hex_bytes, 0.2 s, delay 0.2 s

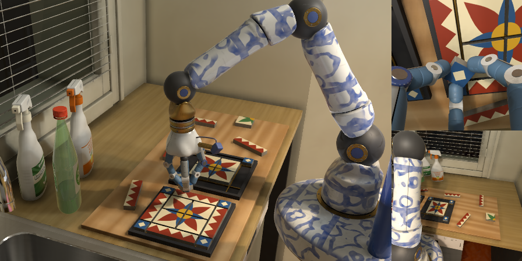R -1 650 989, 8 100 -2, -86 6 -51, 25, tips 0 -17 146, 20 10 146, -20 10 146. Base. Camera 725, 2 45 89, 100 -4 0

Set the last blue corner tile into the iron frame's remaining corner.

90861889D8867E6535ECD800800800800800800800800800800800800
